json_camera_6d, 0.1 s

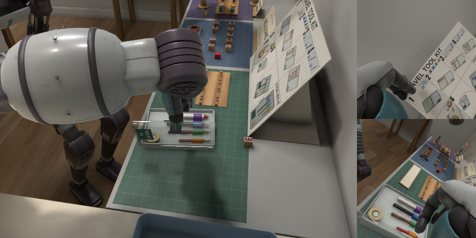R 2 6 735, 2 76 64, 15 -64 75, 8, tips 25 37 133, 28 75 136, 9 56 79. L 223 -511 982, 3 75 66, -78 -39 48, 119, tips 21 14 152, 30 -130 154, 6 -130 154. Camera 643, -3 -75 -66
{"right": {"position": [0.002, 0.006, 0.735], "rotation": [-0.989, -0.077, 0.125, 0.146, -0.640, 0.754], "gripper": 0.008, "thumb": [0.025, 0.037, 0.133], "index": [0.028, 0.075, 0.136], "middle": [0.009, 0.056, 0.079]}, "left": {"position": [0.223, -0.511, 0.982], "rotation": [-0.620, 0.534, -0.575, -0.784, -0.394, 0.479], "gripper": 0.119, "thumb": [0.021, 0.014, 0.152], "index": [0.030, -0.130, 0.154], "middle": [0.006, -0.130, 0.154]}}

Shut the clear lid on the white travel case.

{"right": {"position": [0.004, -0.023, 0.751], "rotation": [-0.989, -0.072, 0.131, 0.149, -0.533, 0.833], "gripper": 0.007, "thumb": [0.025, 0.037, 0.133], "index": [0.028, 0.075, 0.135], "middle": [0.009, 0.056, 0.079]}, "left": {"position": [0.223, -0.511, 0.982], "rotation": [-0.620, 0.534, -0.574, -0.784, -0.393, 0.481], "gripper": 0.119, "thumb": [0.021, 0.014, 0.152], "index": [0.030, -0.130, 0.154], "middle": [0.006, -0.130, 0.154]}}
